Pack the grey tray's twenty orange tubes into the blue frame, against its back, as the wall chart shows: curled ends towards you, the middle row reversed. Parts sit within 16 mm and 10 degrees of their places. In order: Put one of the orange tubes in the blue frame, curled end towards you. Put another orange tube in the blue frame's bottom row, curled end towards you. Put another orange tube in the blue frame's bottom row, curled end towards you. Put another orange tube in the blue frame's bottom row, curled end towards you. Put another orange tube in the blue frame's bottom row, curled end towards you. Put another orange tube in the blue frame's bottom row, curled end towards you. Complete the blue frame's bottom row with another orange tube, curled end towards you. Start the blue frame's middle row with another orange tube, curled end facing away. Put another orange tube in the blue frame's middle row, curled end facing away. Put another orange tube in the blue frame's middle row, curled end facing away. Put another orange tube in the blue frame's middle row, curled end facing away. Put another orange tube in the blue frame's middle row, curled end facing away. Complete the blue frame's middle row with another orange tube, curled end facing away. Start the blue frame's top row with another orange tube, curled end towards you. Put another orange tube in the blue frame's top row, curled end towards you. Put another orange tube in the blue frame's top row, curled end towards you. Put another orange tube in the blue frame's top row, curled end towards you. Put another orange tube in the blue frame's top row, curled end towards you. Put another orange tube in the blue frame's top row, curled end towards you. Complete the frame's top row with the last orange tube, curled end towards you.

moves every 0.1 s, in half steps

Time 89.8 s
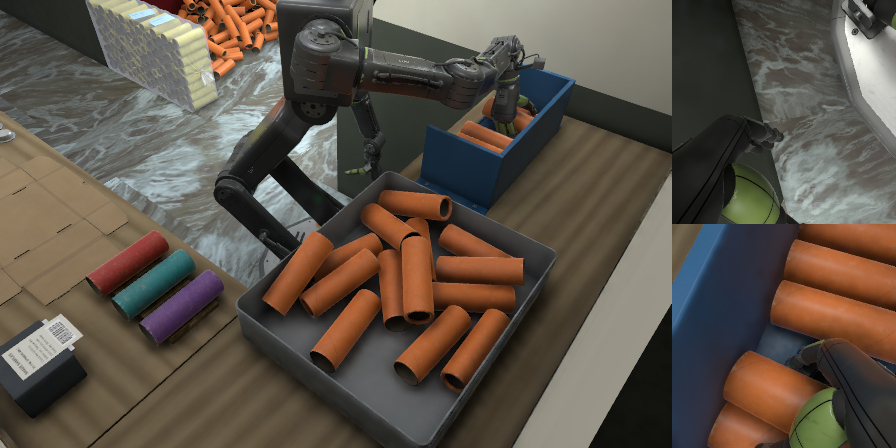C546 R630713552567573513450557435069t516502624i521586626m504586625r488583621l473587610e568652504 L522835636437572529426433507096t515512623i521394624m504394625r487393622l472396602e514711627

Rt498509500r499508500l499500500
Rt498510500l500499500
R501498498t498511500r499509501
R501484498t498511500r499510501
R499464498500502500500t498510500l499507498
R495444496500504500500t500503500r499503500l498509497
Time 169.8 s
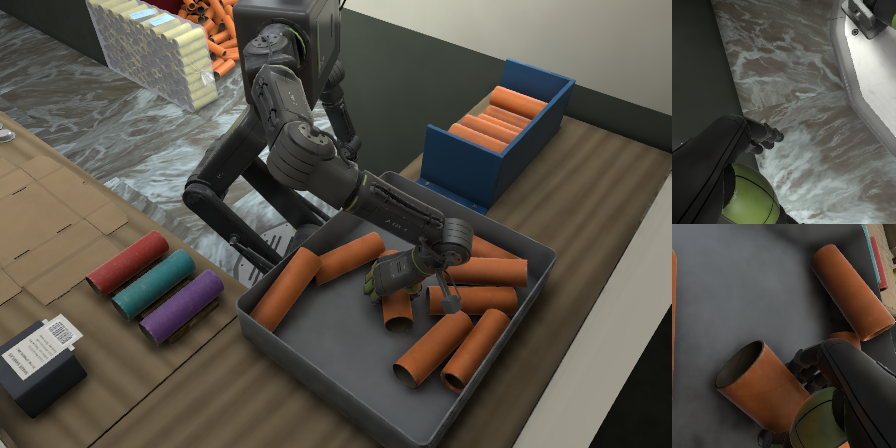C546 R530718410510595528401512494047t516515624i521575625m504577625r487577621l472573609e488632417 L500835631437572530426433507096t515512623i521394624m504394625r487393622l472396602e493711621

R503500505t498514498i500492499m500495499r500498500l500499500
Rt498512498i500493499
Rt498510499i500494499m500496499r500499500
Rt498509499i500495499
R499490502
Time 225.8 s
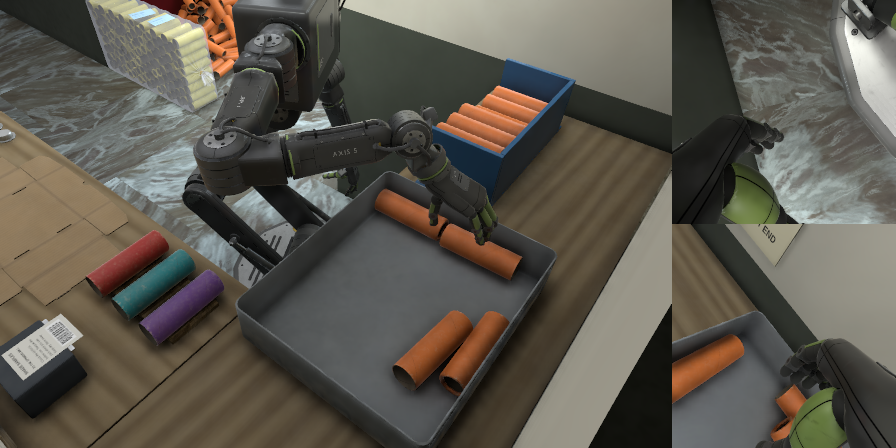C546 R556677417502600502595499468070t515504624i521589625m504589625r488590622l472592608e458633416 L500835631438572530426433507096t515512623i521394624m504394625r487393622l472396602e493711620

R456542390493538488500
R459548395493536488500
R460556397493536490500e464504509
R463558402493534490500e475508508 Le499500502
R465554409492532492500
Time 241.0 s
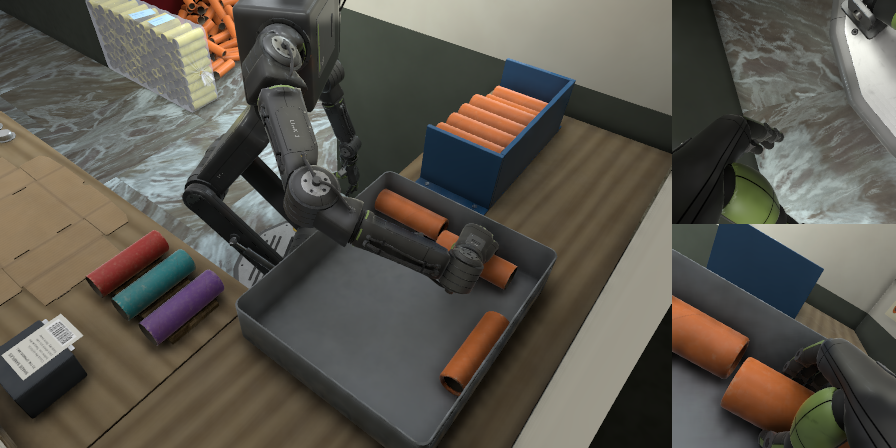C546 R569716440503591541555464576048t515515624i520578625m504577625r488577622l472577609e491659422 L500835631437572530426433507096t515512623i521394624m504394625r487393622l472396602e493711621

R496446499t501522496i500485498m500492499l500498500
R498414499t500521496i500486498m501493499
R498390499t500519497i500487498m501494499e482454482
R499376504t500518497i500489498m501495499e482450484
R501374511502500501500t499516498i500490499e484456489
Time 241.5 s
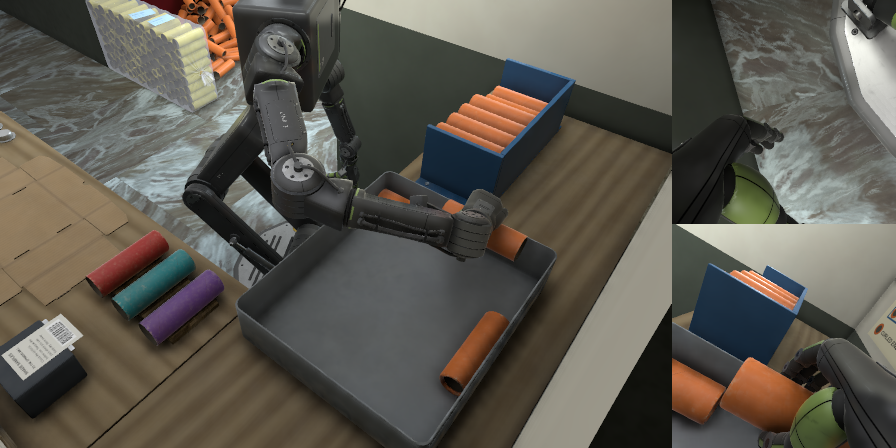C546 R569690440503591541555464575048t515513624i521577625m504576625r488576622l472576609e486649418 L500835631437572530426433507096t515512623i521394624m504394625r487393622l472396602e493711621

R510382532502500499500t499515498m500496499e498466493
R521398560504500499500t499515498i500491499e507476498
R533430588505500497500r500499500e518492503
R542464609505500497500t499514498e527502508
R547486621505500495500e540506511
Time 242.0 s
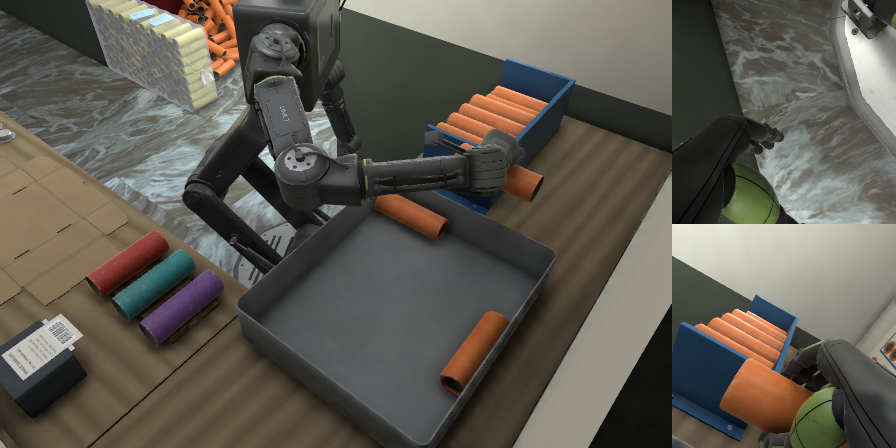C546 R577671461505590544555461574049t515513624i521577625m504576625r488576622l472576609e489644418 L500835631437572530426433507096t515512623i521394624m504394625r487393622l472396602e493711621

R547496621505500495500
R545500621507500496500t500516498
R546500619507500496500
R547500621507502496500e564512530
R546500619505502495500e564502532
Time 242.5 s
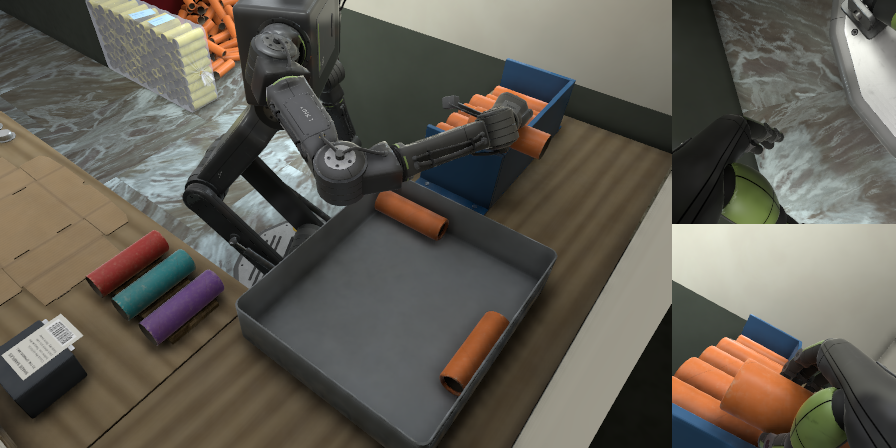C546 R589671494508587549553455571049t515513624i521577625m504576625r488576622l472576609e504648425 L500835631437572530426433508096t515512623i521394624m504394625r487393622l472396602e493711621

R545498621505500495500
R547498621505500495500
R548500619505502495500
R546502619505502495500e568504561
R546502619505502495500e567500566
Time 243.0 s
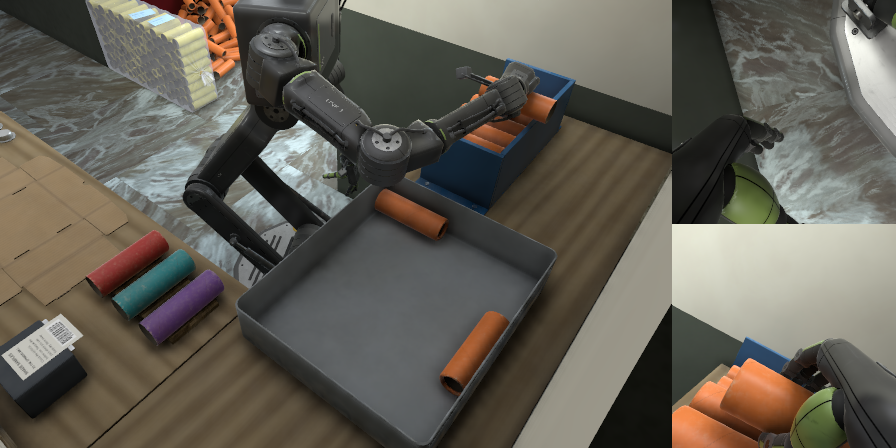C546 R602671527510584554552449569049t515513624i521577625m504576625r488576622l472576609e523649439 L500835631437572530426433508096t515512623i521394624m504394625r487393622l472396602e493711621

R546504619506502493500e568504577
R546506619505502495500e560508583
R544506616505502495500e559508593
R543506612505502495500e550506595
R539508598505502495500e539512592
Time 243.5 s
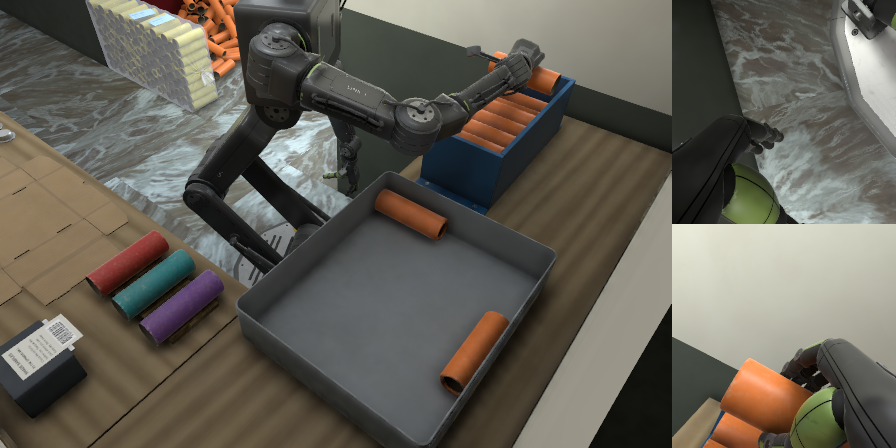C546 R614672559513580558550444566049t515513624i521577625m504576625r488576622l472576609e539651462 L500835631437572529426433508096t515512623i521394624m504394625r487393622l472396602e493711621

R529504575e527506574
R518504549503500497500e515506552
R509500521e507504527
Re502502509
hold
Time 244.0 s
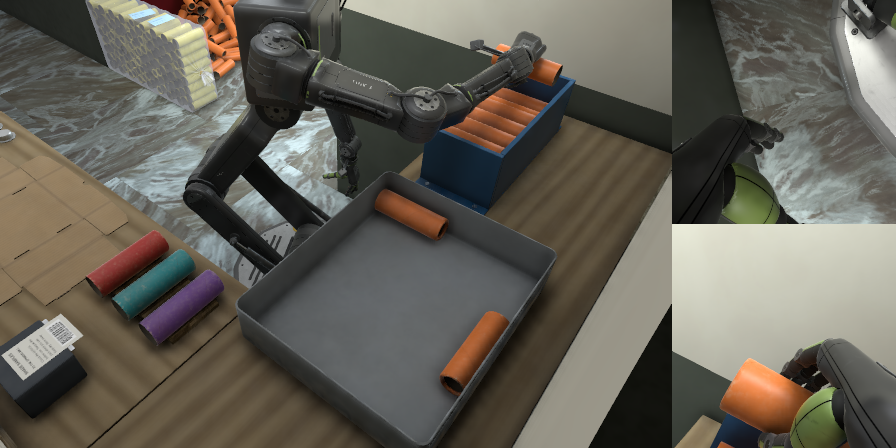C546 R618673569514579560549442565049t515513624i521577625m504576625r488576622l472576609e543652475 L500835631437572529426433508096t515512623i521394624m504394625r487393622l472396602e493711620

hold
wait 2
R497498497
R495498495
hold
hold
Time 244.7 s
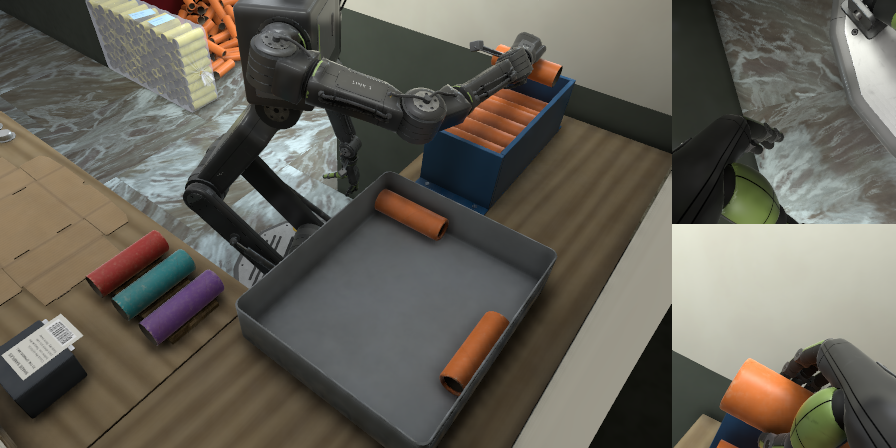C546 R618673568515579559549442565049t515513624i521577625m504576625r488576622l472576609e543652474 L500835631437572529426433508096t515512623i521394624m504394625r487393622l472396602e493711620

hold
R508512502499502498500t500508500i500496500m500498500
R517528507495502495500t501500500i500499500m500499500r500499500l501500500
R519544505t500499500i500501500m500501500r500502500l500502500
R516554500499502498500i500501500r500502500
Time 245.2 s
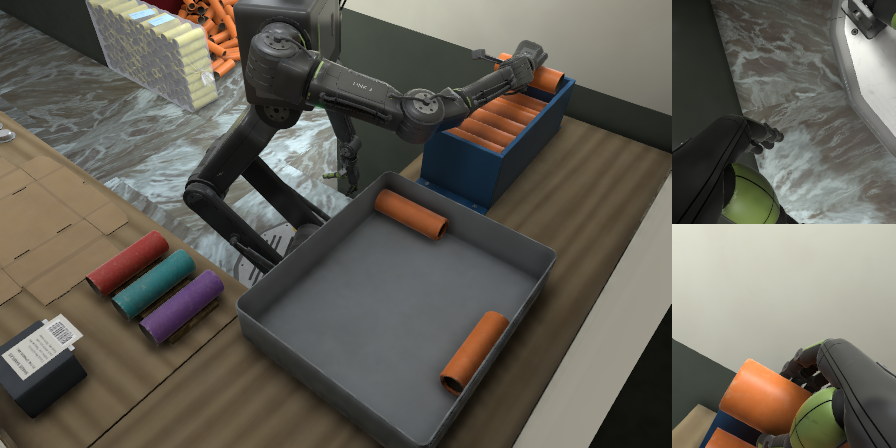C546 R621681569517580558549442566052t515510624i521578625m504577625r488577622l473577609e543656479 L500835631437572529426433508096t515512623i521394624m504394625r487393622l472396602e494711620

R513554497m500501500
R513544497
R511534499
R506522502t499495500i500507500m500508500r500508500l500508500e501502517
R502510501t500494500i500508500m500511500r500511500e504494507
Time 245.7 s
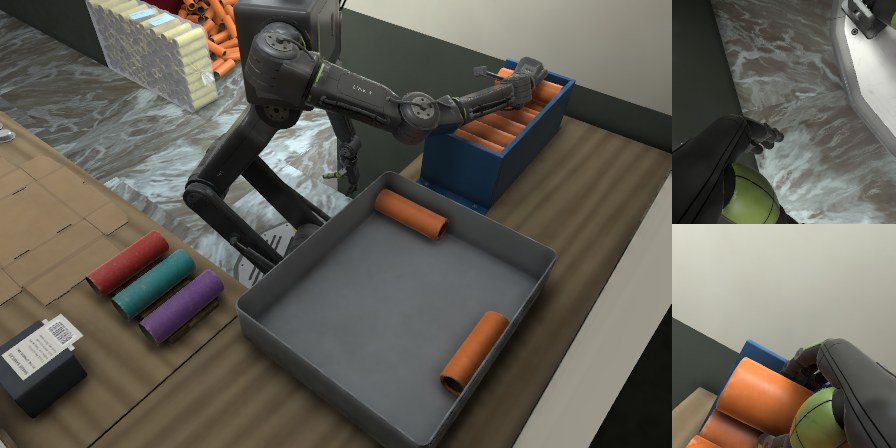C546 R625690570518580558549442565057t515510624i521582626m504581625r488582622l472583609e542662486 L500835631437572529426433508096t515512623i521394624m504394625r487393622l472396602e493711620

R501504498t500494500m500508500r500508500l501506500e503496503
Rt499494500
Rt499494500l500501500
Rt498493500m500499500r500499500l500501500
Rl499502500
